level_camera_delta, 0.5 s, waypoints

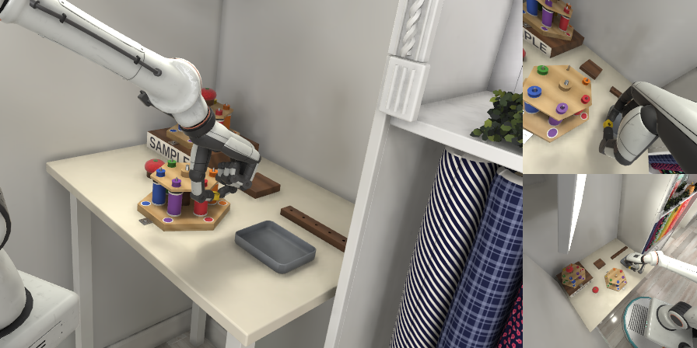R -32 488 940, 1 100 -2, 73 1 68, 5, tips 25 45 154, 26 80 157, 9 64 89, -14 61 79, -31 59 72. Camera 587, 5 41 91, 99 -12 0

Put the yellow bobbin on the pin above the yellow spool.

R445451667502499501495t501509497i502491496m500499500r500500500l501499501
